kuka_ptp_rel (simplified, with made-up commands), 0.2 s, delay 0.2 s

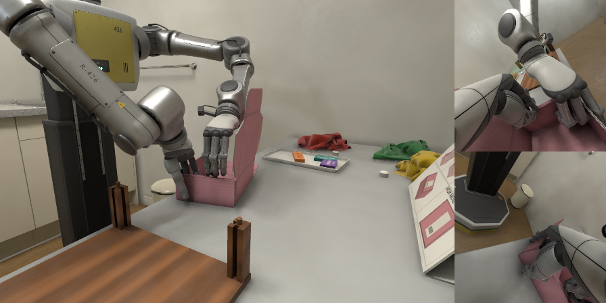R joints 80 49 -120 83 -25 35 50, 579 -146 781, 25 6 -97, -57 82 -10, 35, tips 16 36 135, 28 114 133, 6 60 131, -13 52 120. L joints 79 29 -108 80 -7 2 96, 643 -120 844, 9 -25 -96, -34 90 -27, 0, tips 17 -43 133, 25 -53 134, 6 -53 135, -11 -55 131. Torso joints 721. Base. Camera 980 -608 1037, -50 83 -24, 85 52 1

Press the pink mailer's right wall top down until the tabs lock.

R: PTP_REL {A1 0.05, A2 0.11, A3 -0.03, A4 0.28, A5 -0.11, A6 -0.22, A7 0.07}
R: GRIP(34.0)
L: PTP_REL {A1 0.02, A2 0.10, A3 0.00, A4 0.30, A5 -0.09, A6 -0.24, A7 0.02}
